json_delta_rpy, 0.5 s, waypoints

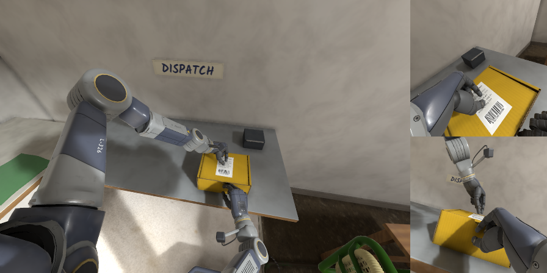R 447 -12 74, 65 46 -60, 70 -6 72, 3, tips 16 34 124, 16 60 126, 6 43 74, -10 40 66, -21 39 60. L 566 2 130, -12 -32 -94, -91 42 -3, 1, tips 15 -35 125, 16 -58 125, 7 -44 74, -10 -40 66, -22 -39 60. Base. Head 10 42. Camera 116 16 687, 73 13 -67, 17 -98 0

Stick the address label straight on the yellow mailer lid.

{"right": {"position": {"x": 0.0, "y": -0.1, "z": -0.1}, "thumb": {"thumb_x": -0.1, "thumb_y": -0.2, "thumb_z": 0.0}, "index": {"index_x": 0.0, "index_y": -0.7, "index_z": -0.5}, "middle": {"middle_x": 0.0, "middle_y": 0.1, "middle_z": -0.3}, "ring": {"ring_x": 0.0, "ring_y": 0.1, "ring_z": -0.5}, "little": {"little_x": 0.3, "little_y": -0.1, "little_z": 0.0}}, "left": {"position": {"x": 33.4, "y": 19.8, "z": -6.1}, "grip": 0.02, "thumb": {"thumb_x": 0.1, "thumb_y": 0.8, "thumb_z": 0.6}, "index": {"index_x": 0.2, "index_y": -0.3, "index_z": 0.0}, "middle": {"middle_x": 0.0, "middle_y": 0.0, "middle_z": 0.1}, "ring": {"ring_x": 0.0, "ring_y": -0.1, "ring_z": 0.1}, "little": {"little_x": 0.3, "little_y": 0.1, "little_z": 0.0}}, "base": {"forward": 0.1, "left": 0.2, "turn_left": 0.0}}
